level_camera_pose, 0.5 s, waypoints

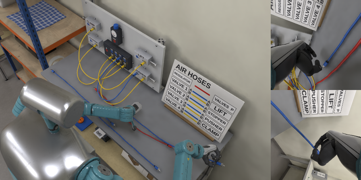R 385 1182 530, 56 69 -46, 68 -6 73, 0, tips 18 36 106, 20 54 108, 6 45 62. L -21 1290 904, -29 88 37, -69 7 -72, 5, tips 17 -32 106, 18 -62 108, 6 -43 74. Base. Camera 1337, 0 77 64, 100 0 0
R596796382556569454568494573000t500500500i500500500m500500500 L495822476471588537431507428005t500500500i500500500m500500500 B500500500

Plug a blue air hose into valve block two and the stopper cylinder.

Rt501506497i501494497 L494834475m500499501
